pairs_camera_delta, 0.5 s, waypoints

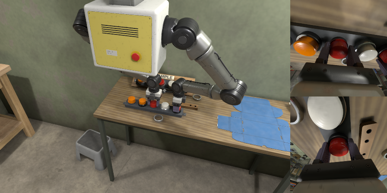R 207 70 1324, 1 79 61, 32 -58 75, 51. L 57 41 1359, 1 79 61, 95 19 -26, 47. Base. Camera 914, -1 -79 -61

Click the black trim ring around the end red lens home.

R: position x=-1 y=-1 z=+1 rotation rx=+0.0 ry=+0.0 rz=+0.0 | L: position x=-1 y=+0 z=+0 grip=-5 | base forward=+0 left=+0 turn_left=+0.0
